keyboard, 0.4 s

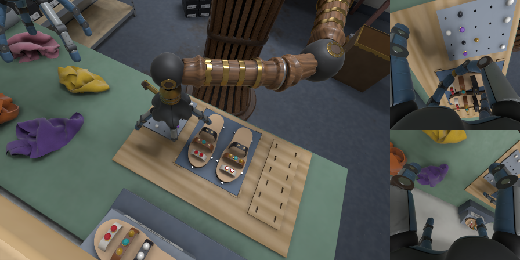R -380 392 442, -3 96 -28, 80 -14 -58, 195, tips 0 -110 179, 109 0 179, 0 109 179, -109 0 179. L -43 622 303, 0 100 0, -11 0 99, 10, tips 0 15 162, 129 0 170, 0 -15 162, -131 0 169. Camera 743, 5 91 42, 100 -6 0

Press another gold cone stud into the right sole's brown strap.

L> d38 r1 s17 e17 x10 ring 3 0 1
